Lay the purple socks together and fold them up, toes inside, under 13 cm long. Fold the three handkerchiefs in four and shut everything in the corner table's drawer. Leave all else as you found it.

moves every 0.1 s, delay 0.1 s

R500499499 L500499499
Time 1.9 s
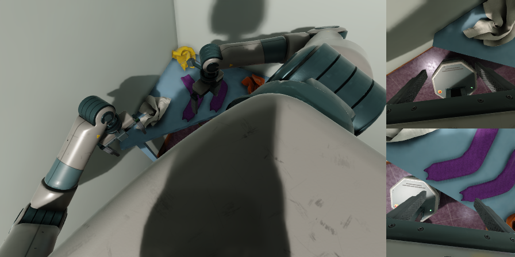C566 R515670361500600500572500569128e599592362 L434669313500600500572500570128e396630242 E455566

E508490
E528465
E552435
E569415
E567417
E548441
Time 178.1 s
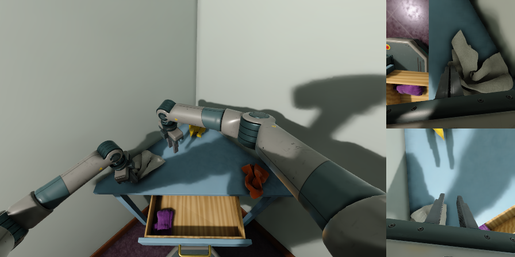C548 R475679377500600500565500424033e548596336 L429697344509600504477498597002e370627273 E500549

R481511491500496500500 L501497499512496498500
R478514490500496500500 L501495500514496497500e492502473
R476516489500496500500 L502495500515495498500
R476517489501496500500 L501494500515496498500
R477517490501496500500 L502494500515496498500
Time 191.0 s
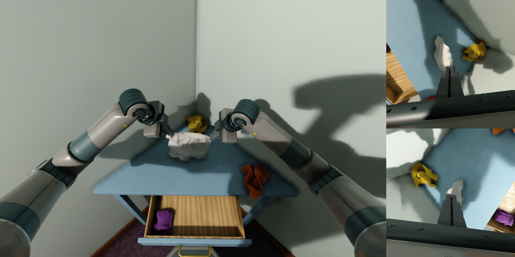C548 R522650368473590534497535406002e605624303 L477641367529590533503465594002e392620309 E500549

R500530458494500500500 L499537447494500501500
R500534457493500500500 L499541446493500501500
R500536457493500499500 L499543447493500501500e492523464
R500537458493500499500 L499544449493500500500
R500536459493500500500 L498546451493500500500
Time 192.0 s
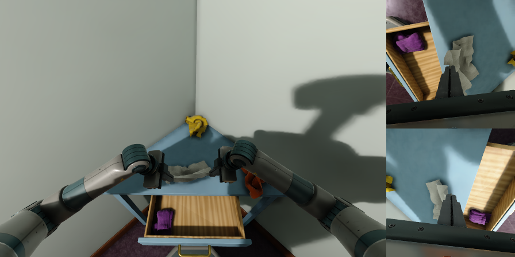C548 R521678337473594518497519402002e609636282 L476675330528594517503482598002e385635282 E500549

R500527472496500500500 L499535470496500500500
R500520480497500500500 L499526477497500500500
R500512488 L499516486
hold
hold
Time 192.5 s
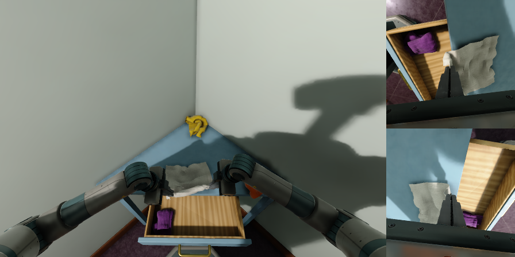C548 R521686330473595515498514401002e610639276 L476685322528595513503485599002e384638274 E500549

hold
R501499499
hold
L499498500
R500497502499500499500 L499495502499500500500
R500494504498499499500 L499492505498500500500
R499489509496498499500 L499486509496499501500
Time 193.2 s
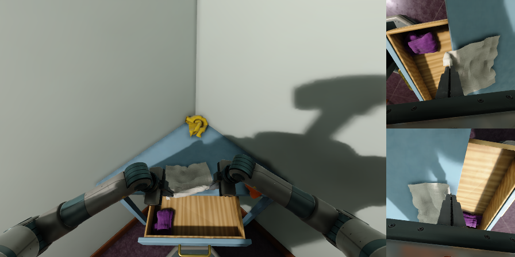C548 R521686330473595514498514401002e610638277 L476685323528595513503486599002e383637275 E500549

R499486513495496499500 L498481514494498501500
R498483518494495499500 L498477518493497501500
R497483520493494499500 L498476522492497501500e512494530
R497484521492494499500 L498479523492497501500
R497487521492494499500 L498484524492497501500
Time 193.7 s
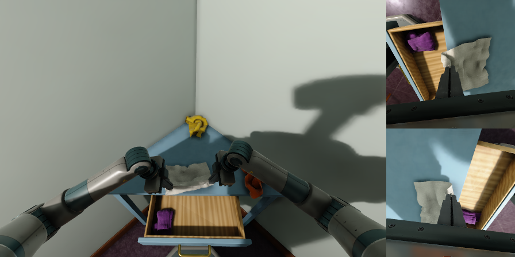C548 R520681336473596504504505400002e607635288 L475677330527596505499495600002e387635284 E500549

R497492521492495498500 L498490524492498501500
R497496520492496498500 L498495525492498501500
R497500521492496498500 L498499526492498501500
R498502521492497498500 L498501528492498501500
R497504521492496498500 L498502529492498501500
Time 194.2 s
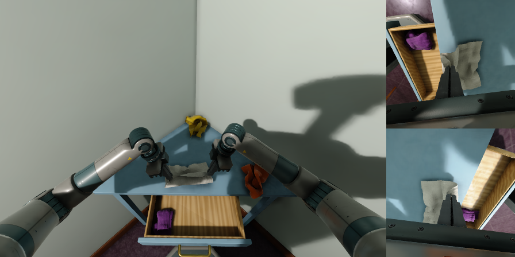C548 R519680345476597491510494401002e601631298 L474675340525597495496506600002e392632294 E500549

R498505521493497498500 L498504529492498501500
R498506520493497498500 L498505528493499500500
R498507519493497499500e478493519 L498506526493499500500
R498509518493497499500e477494518 L498510524493499500500
R498512517492498499500 L499514523493499500500
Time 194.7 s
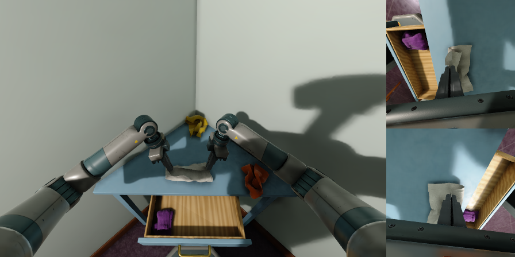C548 R518683353478596480514483402002e593628306 L474678351525596485495517598002e397629302 E500549

R498516516492498498500 L499521522492499500500
R499519516493498498500 L498526523492499499500
R498521514493498498500 L499529521493499499500e523500514
R499520513494498499500 L498529519494499500500
R499517510495499499500 L499525514496499500500
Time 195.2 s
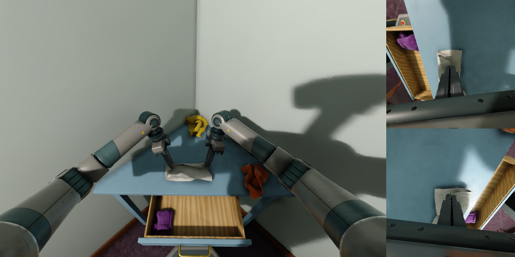C548 R518690359481593469517472405002e584626313 L473687359526593475494528596002e405628308 E500549

R500512507 L499519510497499500500
R500507504498500499500 L500511505
L500505502
L500501500
hold
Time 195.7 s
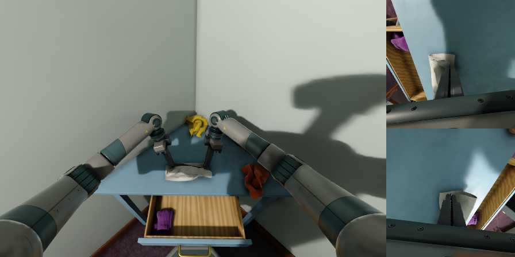C548 R518693361482592466517469406002e580624315 L473693362526592472493530595002e408628309 E500549

hold
hold
R500500499503499500500 L500501499501500501500
R500502499505499499500 L500502500504501503500
R500504499509499498500 L500505500507501504500
R500506499511499498500 L500507499510501506500
